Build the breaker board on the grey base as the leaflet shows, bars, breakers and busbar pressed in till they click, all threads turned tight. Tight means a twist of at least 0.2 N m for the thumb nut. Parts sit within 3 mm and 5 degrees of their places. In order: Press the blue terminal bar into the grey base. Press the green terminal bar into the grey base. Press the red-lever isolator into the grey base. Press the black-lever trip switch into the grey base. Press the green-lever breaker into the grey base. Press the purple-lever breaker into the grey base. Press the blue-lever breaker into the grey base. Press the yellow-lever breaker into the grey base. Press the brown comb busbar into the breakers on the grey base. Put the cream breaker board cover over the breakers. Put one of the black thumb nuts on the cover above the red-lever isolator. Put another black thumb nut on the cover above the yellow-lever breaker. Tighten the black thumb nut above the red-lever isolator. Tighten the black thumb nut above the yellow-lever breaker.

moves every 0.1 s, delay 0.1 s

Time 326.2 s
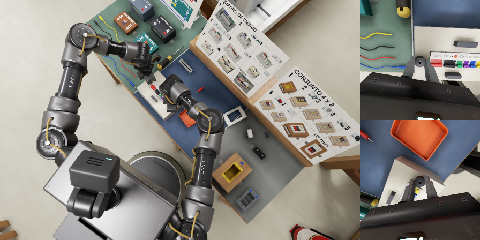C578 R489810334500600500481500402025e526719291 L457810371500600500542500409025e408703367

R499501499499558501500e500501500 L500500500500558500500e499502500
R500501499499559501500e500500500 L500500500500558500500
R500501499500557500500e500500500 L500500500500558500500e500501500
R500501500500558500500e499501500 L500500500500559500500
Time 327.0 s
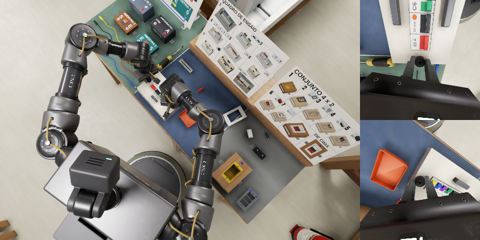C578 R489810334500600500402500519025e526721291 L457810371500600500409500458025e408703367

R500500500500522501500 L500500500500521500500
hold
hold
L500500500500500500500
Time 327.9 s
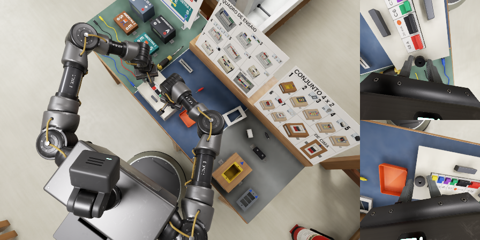C578 R489810334500600500410500544031e526723291 L457810371500600500401500483031e409701367

R500498499500496501500 L500498500500496500500
R500495499500488500500 L500495500500488500500
R500495500500475500500e500483503 L500494500500475500500
R499497500500459500500e498479504 L500496500500460500500
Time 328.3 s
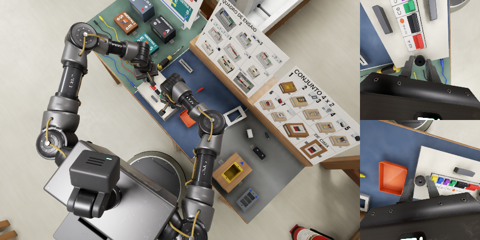C578 R489808334500600500404500529031e526720291 L457808371500600500405500468031e408701367

R500499500500449500500 L499499499500449500500
R500499500500445500500 L500500499500444500500
R500500500500444500500 L500501500500443500500
R500500499500444500500 L500500500500444500500
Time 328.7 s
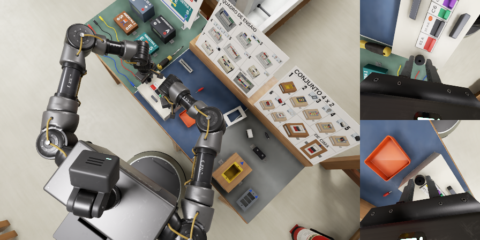C578 R489808334500600500409500458031e525714292 L457808371501600500451500413031e405705368

R500500499500443500500 L500500500500443501500
R500499500500444500500 L500500500500444500500
R500500500500444500500 L500500500500443500500e497508500
R500499500501445500500 L500500499500444500500
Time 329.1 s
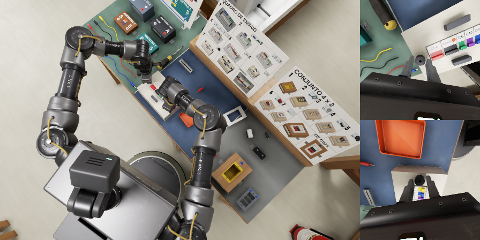C578 R489808334500600500455500410031e524710293 L457808371500600500516500401031e404709368

R500500500501444500500e499494501 L500500500500444501500
R500500500500444500500e500502500 L500500500500444500500
R500500500500444500500 L500500499500443500500
R500500500500444500500e499498500 L500500499500443500500
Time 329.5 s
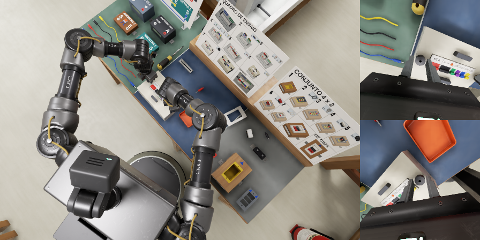C578 R489808334500600500529500404031e523708293 L457808371500600500580499440031e402712368

R500499500500443500500e501501499 L500500500500443501500
R500500500500444500500e502504499 L500500500500444501500e500503499
R501500499500444500500e500500500 L501500500500444500500e501499500
R500500499500444500500e499499500 L501500499500443500500
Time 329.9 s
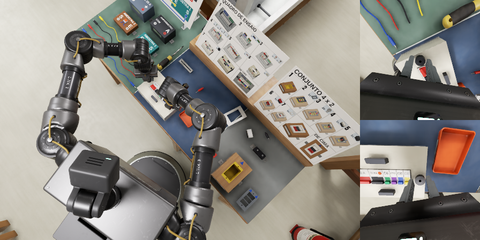C578 R489808334500600500592500460031e523708293 L457808371500600500597500522031e401715367

R499500500501444500500e500499500 L500500499500443500500e500501500
R499500500501444500500e501500501 L499500500500444500500e500500500
R500500500500444500500e500501500 L500499501500444500500
R501500500500443500500e501502500 L500500500500443500500e500499500
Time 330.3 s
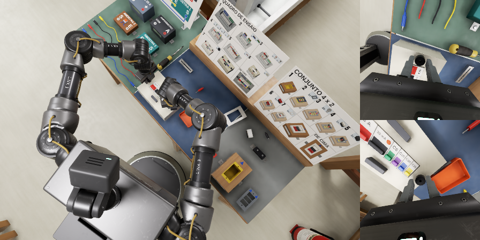C578 R489808334500600500594500535031e523707293 L457808371501600500554500584031e401716367

R501500499500444500500e500499499 L500500499500443500500e503498501
R501499499500444500500e500498500 L500499500500443500500
R500499499500444500500e500500500 L500500499500444500500e501500500
R499500500500444500500e500503500 L499500500500443500500
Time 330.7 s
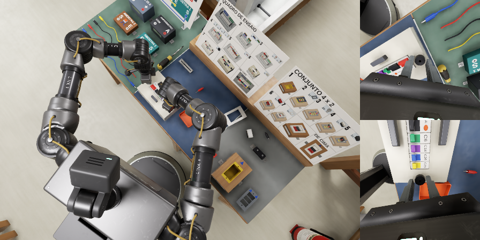C578 R489808334500600500552500586031e523707293 L457808371500600500489500599031e401715367

R500501500500444500500e500500499 L500500500500444500500e501501500
R500500500500443500500e499499500 L500500500499443500500
R500501500501451500500 L501501500500451500500
R500504500500464500500 L500504499500463500500
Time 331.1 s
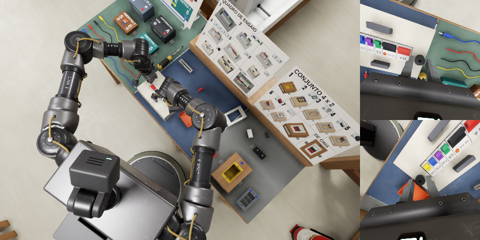C578 R489808334500600500478500598031e523707293 L457808371500600500423501564031e401716367

R500505500500479500500 L500505499500479500500
R500503500500491500500 L499503500500491500500
hold
hold
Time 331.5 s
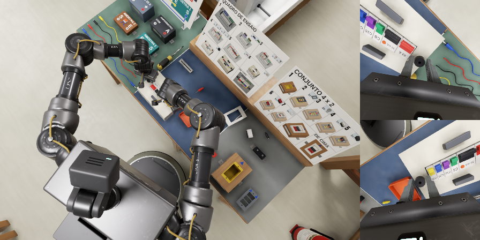C578 R488810334500600500453500588031e522706294 L457810371500600500409500542031e401719367

R501499500500500500483 L501500499500500500483
hold
hold
hold
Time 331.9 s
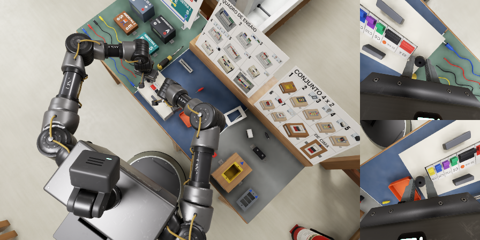C578 R489810334500600500453500588025e522706294 L457810371500600500409500542026e401719367

hold
hold
R500500500500509500500 L500499500500509500500
R500500500500525500500 L500500500500525500500
R500500500500541500500 L500500500500541500500
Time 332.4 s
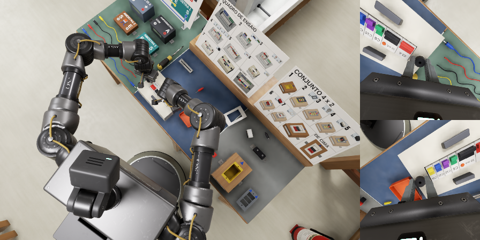C578 R489810334500600500461500592025e522707294 L457810371500600500413500549025e401719367

R500500500500551500500 L500500500500551500500
R500500499500556500500 L500500500500556500500e503490501
R500500499500557500500 L500500500500557500500
R500501499500558500500 L500500500500558500500
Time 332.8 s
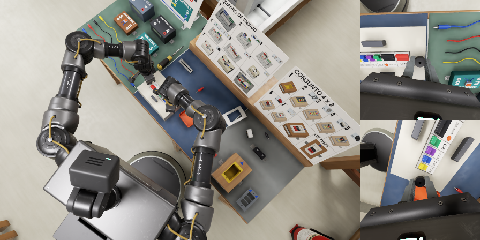C578 R489810334500600500529500596025e524712293 L457810371500600500464500593025e402716367

R500501499500558500500 L500500500500558500500e504489501
R500501499500558500500 L500500500500558500500
R500501499500557501500e503511498 L500500500500557500500
R500501499500557501500e502505499 L500500500500558500500
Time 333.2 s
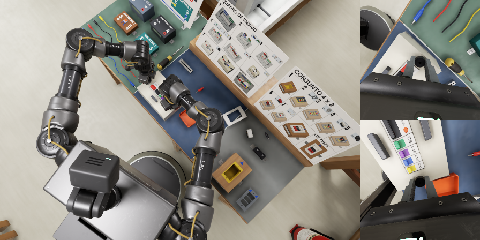C578 R489810334500600500593500537025e526719292 L457810371500600500550500586025e404711368

R500501499500557501500e501503500 L500500500500558500500
R500501499499559501500e500501500 L500500500500559500500
R500501499499558501500 L500500500500558500500
R500501499500558501500e501502500 L500500500500558500500
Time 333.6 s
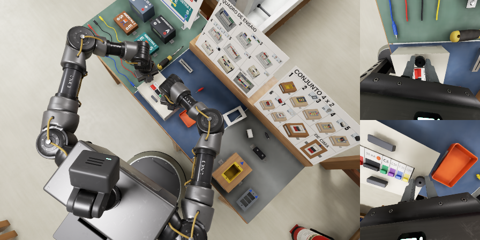C578 R489810334500600500595500470025e526719291 L457810371500600500594500534025e405708368

R500501499500558500500e500499500 L500500500500558500500
R499501499500558500500e501497499 L500500500500558500500
R499501499500558501500e501500500 L500500500500558500500e501495501
R499501499500558501500e501501500 L500500500500558500500
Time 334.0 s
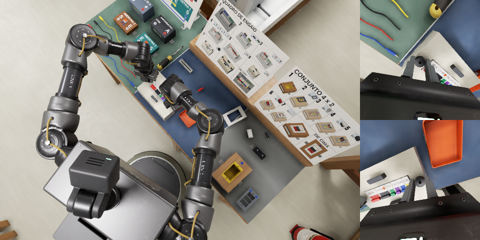C578 R489810334500600500545500411025e526719291 L457810371500600500590500457025e408704367

R499501499500558501500e501501500 L500500500500558500500e499500500
R499501499500558500500e500500500 L500500500500559500500
R499501499500558500500e500500500 L500500500500558500500e498502500
R499500499500558500500e500500500 L500500500500558500500
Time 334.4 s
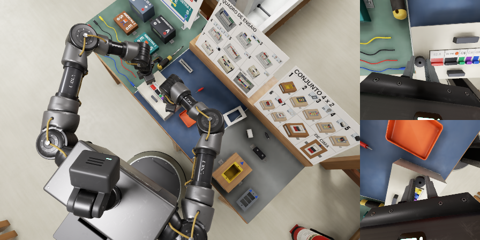C578 R489810334500600500459500409025e526719291 L457810371500600500523500403025e408703367

R499500500500558500500e500499499 L500500500499558500500e500500501
R499500500500558501500e500501500 L500500500499558500500e499500500
R499500500500558501500e500501500 L500500500500558500500e497502500
R499500500500558501500 L500500500500558500500e499501501
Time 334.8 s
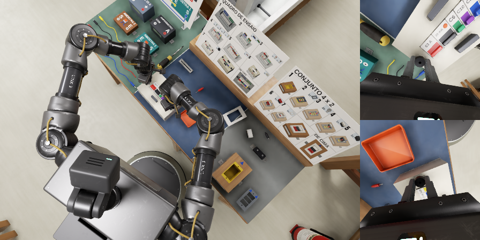C578 R489810334500600500406500465025e526720291 L457810371500600500447500415025e408703367

R499500500500558501500 L500500500499558500500
R500500500500553501500e502511498 L500500500499553500500
R500500500500543501500 L500499500500543500500
R500500500500529500500 L500499500500529500500
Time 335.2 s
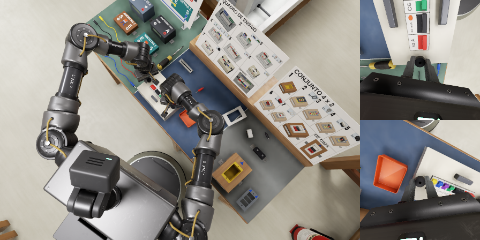C578 R489810334500600500406500535025e526723291 L457810371500600500404500471025e409701367

R500500500500515500500 L500499500500515500500
hold
hold
hold
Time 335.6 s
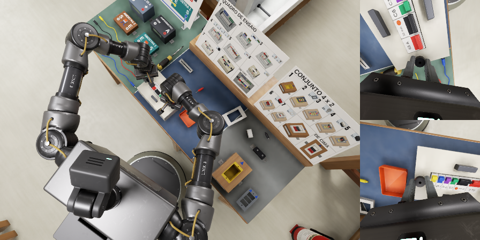C578 R489810334500600500412500547025e526724290 L457810371500600500401500483025e410701367

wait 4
R500500500500500500510 L500498500500499500510
R500500500500500500506 L500498500500500500506
L500498500500500500500
hold
R500498499500495500500 L500498499500496500500
R500494499500488500500e502487502 L500496499500488500500
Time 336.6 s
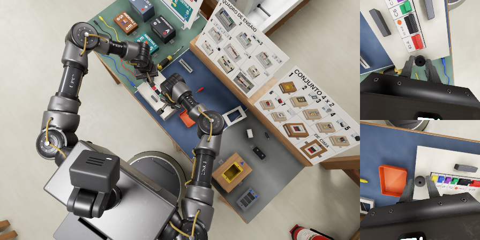C578 R489810334500600500412500547031e526724290 L457809371500600500401500483031e410700367

R500493500500475500500e501482503 L500495500500475500500
R500496500500460500500e500481503 L499497500500460500500
R500499500500448500500e498484503 L499499500500448500500
R500500500500444500500 L499500500500444500500
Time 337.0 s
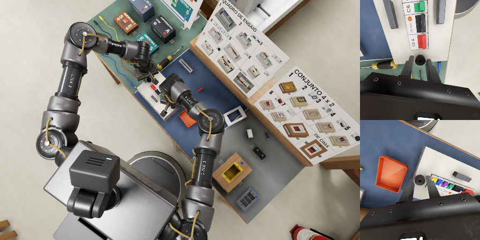C578 R489808334500600500401500517031e526719291 L457808371500600500411500453031e408701367

R500499500500444500500 L500500499500444500500
R500500499500444500500 L501500499500443500500
R500499500500444500500 L500500499500443500500
R500500500500443500500 L500499500500443500500
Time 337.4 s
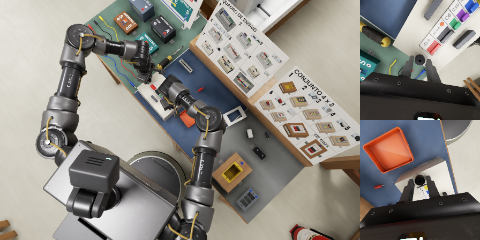C578 R489808334500600500417500444031e525713292 L457808371500600500468500405031e405705368

R500500500500444500500 L500500500500444500500
R500500499500444500500 L500500500500444500500
R500499500500444500500e497491501 L500500500500444501500e497507499
R500499500500444500500e498496501 L500500500500443501500
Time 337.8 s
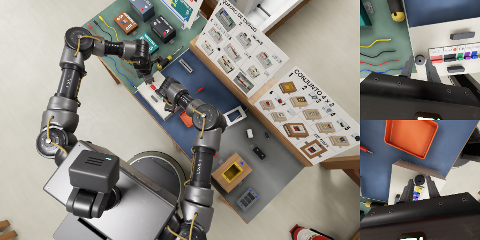C578 R489808334500600500489500401031e523707293 L457808371500600500552500415031e403711368

R500500500500443500500e500500499 L501500499500443500500
R501500499500443500500e501501500 L500500499500443500500
R500500499500444500500 L500499500500444500500
R500500500501444500500e501499500 L500500500500444500500
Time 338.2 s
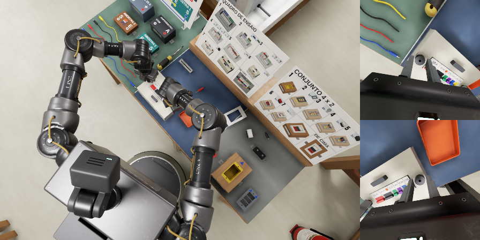C578 R489808334500600500554500416031e523708293 L457808371500600500594500466031e402714367

R500500500501443500500e501502500 L500500500500443500500e499502500
R500500500500444500500e502503499 L500500500500444500500e501498500
R501500500500444500500e500502501 L501499500500444500500
R500500499500444500500e501501500 L500500499500444501500e503497500
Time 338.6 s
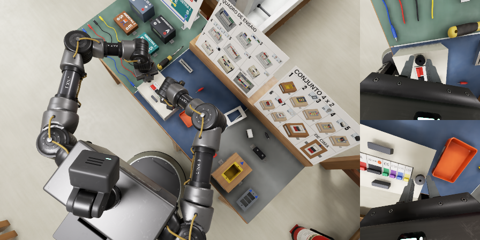C578 R489808334500600500597500477031e523707293 L457808371501600500591500542031e401715367

R500499500500444500500e500500500 L500500500500444500500
R499500500500443500500e498498500 L500500500500443500500
R500500500500444500500e500499501 L500500499500444500500e499500499
R500500499500444500500e500501501 L500500500500444500500
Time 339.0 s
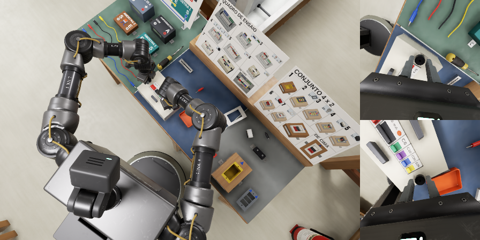C578 R489808334500600500586500551031e523707293 L457808371500600500536500593031e401715367

R500500499500444500500e502501499 L500499500500444500500e502496500
R501500500501444500500e501500501 L500500499500443500500e500499500
R500500500500444500500e501499500 L500500500500443500500
R500499500500444500500 L500500500500444500500e498506499
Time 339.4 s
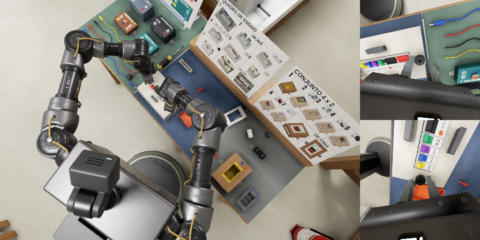C578 R489808334500600500517500599031e523707293 L457808371500600500452500588031e401715367

R500501500500451500500e496494502 L499502500499452500500
R500503501500464500500 L500503500500464500500
R500508498500479500500 L500508499500478500500
R501503500500491500500
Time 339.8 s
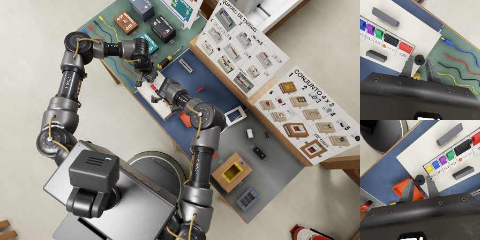C578 R489809334500600500462500592031e522706294 L456809371500600500413500549031e401717367

L501500500500498500500
hold
R499500500500500500482 L499500499500500500483
L499500500
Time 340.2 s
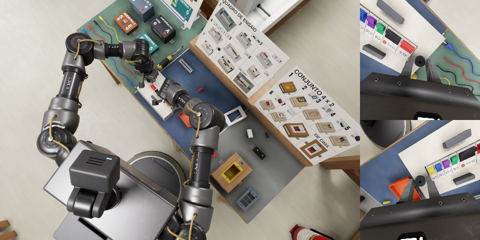C578 R489810334500600500455500589031e521706294 L457810371500600500409500542031e401718367

L500500500
hold
hold
hold
R500500499500509500500 L500500500500509500500
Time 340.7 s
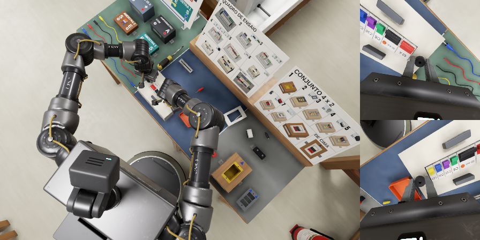C578 R489810334500600500454500589025e521706294 L457810371500600500409500542025e401719367

R500500499500525500500 L500500500500525500500
R500500499500541500500 L500500500500541500500
R500500499500551500500 L500500500500551500500e502491501
R500501499500556500500 L500500500500556500500
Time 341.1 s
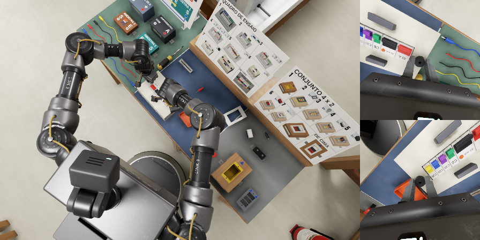C578 R489810334500600500491500600025e523710293 L457810371500600500431500573025e401717367

R500501499500558500500 L500500500500558500500e503489501
R500501499500559500500 L500500500500558500500
R500501499500558500500 L500500500500558500500e505488501
R500501499500558500500 L501500500500558500500
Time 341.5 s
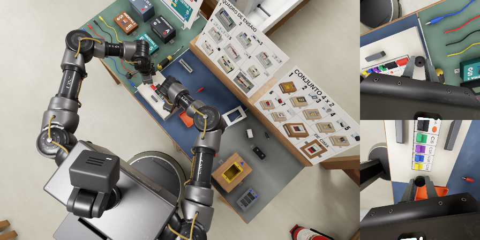C578 R489810334500600500564500577025e525716292 L457810371500600500503500600025e403712367

R500501499500559500500 L501500500500558500500
R500501499500559500500e503508497 L501500500500558500500
R500501499500558500500e502502499 L500500499500558500500e507488499
R500501499500558500500 L500500499500558500500
